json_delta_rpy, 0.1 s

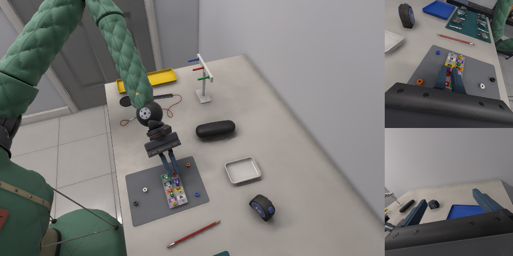R 753 -375 236, 82 56 -15, 55 -83 -11, 110. L 610 70 48, 27 -80 -53, -95 -31 0, 13. Camera 632 -257 710, 8 60 -80, 99 -14 -1

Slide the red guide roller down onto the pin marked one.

{"left": {"position": {"x": 0.3, "y": 0.5, "z": -1.5}, "grip": 0.00}}
